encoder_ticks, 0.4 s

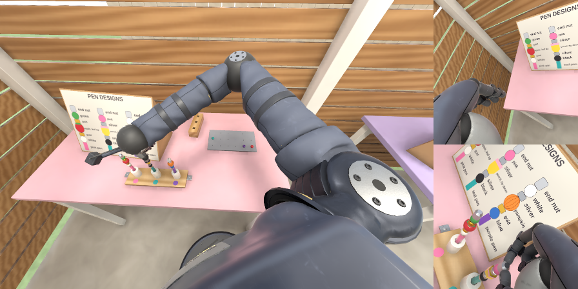R joints 96 17 -107 108 53 -77 102, 515 10 159, 0 1 -100, 100 -2 0, 2, tips 17 35 106, 19 58 108, 6 45 63, -10 42 56, -22 42 51. L joints 102 76 -59 115 87 -99 38, 444 354 441, 0 0 -100, -100 0 0, 96, tips 15 12 123, 21 -106 124, 4 -106 125, -13 -107 122, -28 -104 102. Torso joints 717. Base. Head -34 52. Camera 112 -42 621, 51 -35 -79, -56 -83 0
3137,2238,826,3273,2646,1170,3204,2,17,35,106,19,58,108,6,45,63,-10,42,56,-22,42,51,3209,2910,1375,3360,3043,927,2478,96,15,12,123,21,-106,124,4,-106,125,-13,-107,122,-28,-104,102,717,0,0,2048,1660,2637

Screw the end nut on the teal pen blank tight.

3108,2112,865,3142,2765,911,3520,0,19,43,102,20,49,103,6,45,63,-10,42,57,-21,42,51,3213,2905,1377,3356,3044,921,2479,96,15,12,123,21,-106,124,4,-106,125,-13,-107,122,-28,-104,102,714,0,0,2048,1660,2637
